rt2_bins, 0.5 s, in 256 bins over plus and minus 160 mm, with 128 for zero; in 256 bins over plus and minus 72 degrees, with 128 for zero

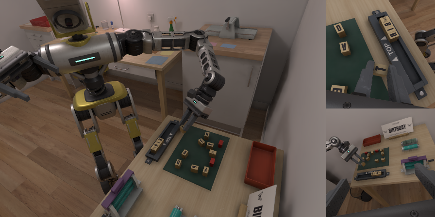R 330 -122 361, 53 71 -46, 74 -66 -15, 110. L 413 282 74, 7 -66 -75, -100 -5 -5, 23. Base. Camera 885 39 605, -73 25 -64, 39 92 -8

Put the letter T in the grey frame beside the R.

0 128 128 128 128 128 128 0 110 78 125 129 122 174 255 128 128 128
